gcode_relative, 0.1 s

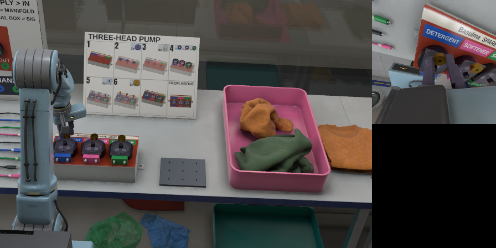R 479 25 122, 0 0 -100, 53 -85 0, 22. Camera -809 -322 1177, 79 -3 -61, 1 -100 5

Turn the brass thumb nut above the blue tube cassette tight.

G91 G1 X2.1 Y0.7 Z0.0 A-0.1 B-0.1 C-11.9 S0.0
